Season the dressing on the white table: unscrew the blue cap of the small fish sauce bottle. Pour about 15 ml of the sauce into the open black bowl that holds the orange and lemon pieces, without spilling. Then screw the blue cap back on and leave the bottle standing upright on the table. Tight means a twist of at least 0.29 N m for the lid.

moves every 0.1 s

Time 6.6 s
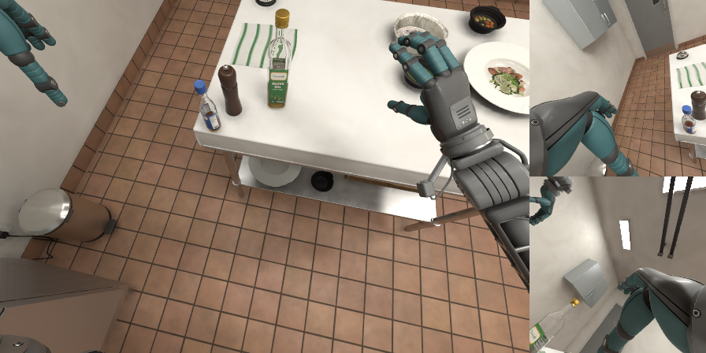C569 R559578325461541582473409532096t515488623i521606624m504606625r487607622e626601200 L424560313501600502546501411096t515512623i521394624m504394625r487393622e364523232 E511569

R513531488462501536500
R510529487464501533500
R507526486466501530500
R506524486469502528500e506487486
R503521485472503525500
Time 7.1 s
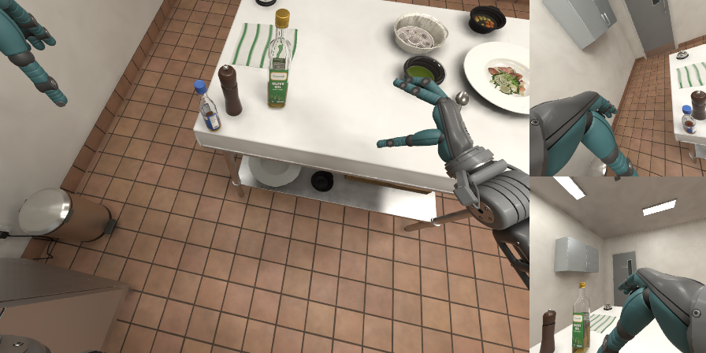C569 R563593317433553552519444581096t515488623i521606624m504606625r487607622e629597191 L424560313501600502546501411096t515512623i521394624m504394625r487393622e364523232 E511569

R501518486474503522500
R500515487477503519500
R500513488480503516500
R499511489484502513500
R499508492487502510500
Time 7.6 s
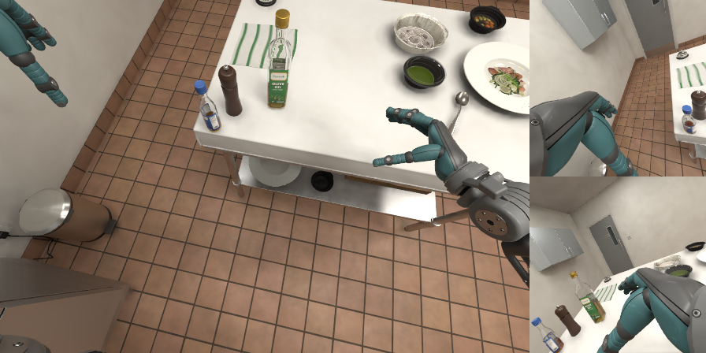C569 R562601309419545536535488593096t515488623i521606624m504606625r487607622e630593187 L424560313501600502546501411096t515512623i521394624m504394625r487393622e364523232 E511569

R499505494491501508500
R499503496494501505500
R499502498
hold
hold
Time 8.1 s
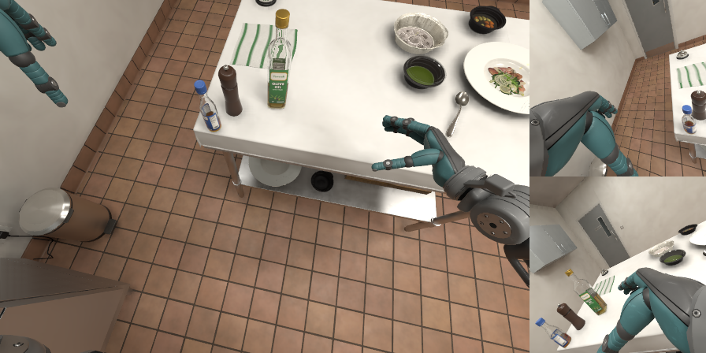C569 R562602308416542533537500593096t515488623i521606624m504606625r487607622e630592186 L424560313501600502546501411096t515512623i521394624m504394625r487393622e364523232 E511569

hold
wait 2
L500501501501500499500
L500502503501500498500
L500502505502501497500e498503497
L500502506503501497500e498502496
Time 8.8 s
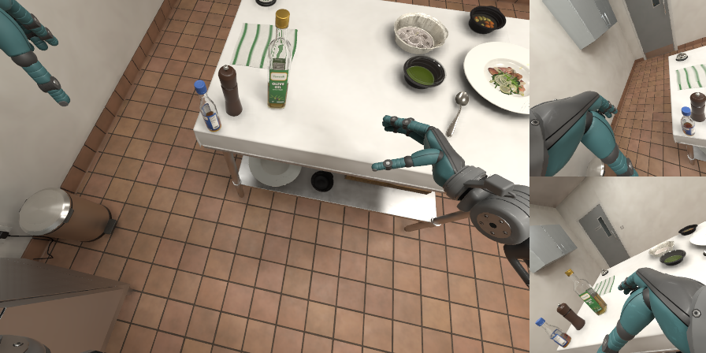C569 R562602308416542533537500593096t515488623i521606624m504606625r487607622e630592186 L424561314504600504545501411096t515512623i521394624m504394625r487393622e363524232 E511569

L500503507504501496500e497504496
L501505509504501495500e496506497
L501505510505501493500e496507496
L502506510506502493500e495509495
L503506511507502492500e494510495
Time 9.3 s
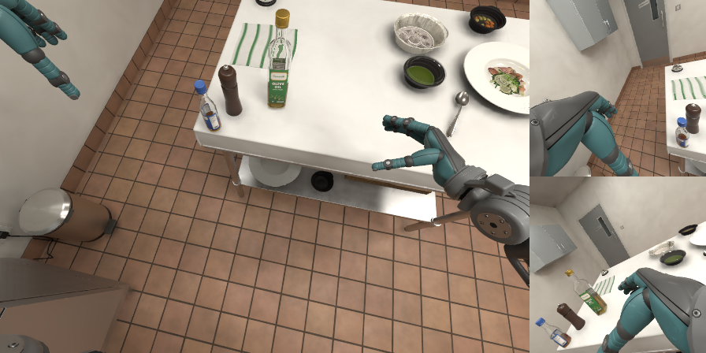C569 R562602308416542533537500593096t515488623i521606624m504606625r487607622e630592186 L425563319513598512544505410096t515512623i521394624m504394625r487393622e361527229 E511569

L505507512507503491500e494511496
L506506512507504490500e494512496
L507506512507504489500e493514496
L509506512508505488500e493515496
L511506511509506488500e493515495
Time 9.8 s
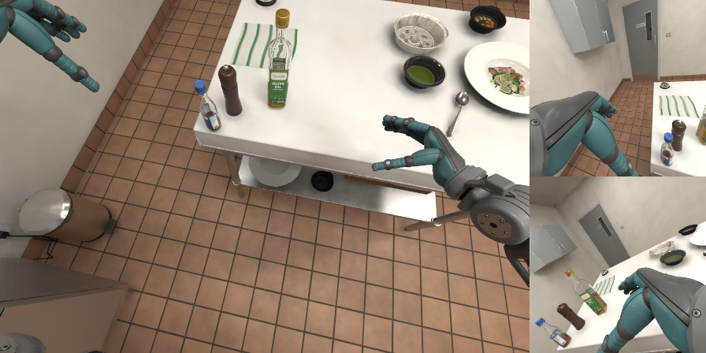C569 R562602308416542533537500593096t515488623i521606624m504606625r487607622e630592186 L429566325532592522539508408096t515512623i521394624m504394625r487393622e358533227 E511569

L514506510509507487500e493518497
L517506508509507486500e494519499
L521505507509508485500e494518500
L524503504509510484500e495518500
L527501502509512484500e494520501
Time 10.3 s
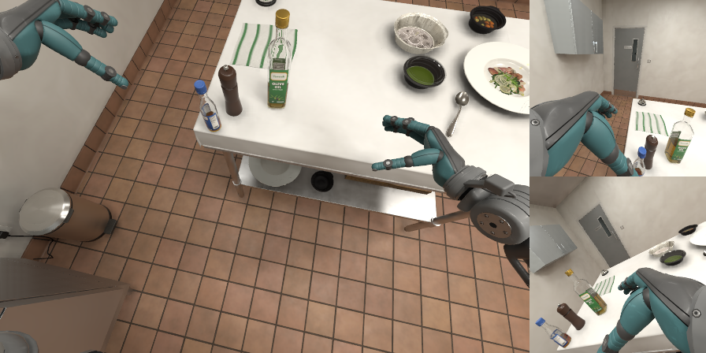C569 R562602308416542533537500593096t515488623i521606624m504606625r487607622e630592186 L440568329557577529528515405096t515512623i521394624m504394625r487393622e355542227 E511569

L529497502512514484500e496524506
L531489506518516485500e497525511
L530481510524518488500e499529518
L528476513528518493500
L526476512530517497500
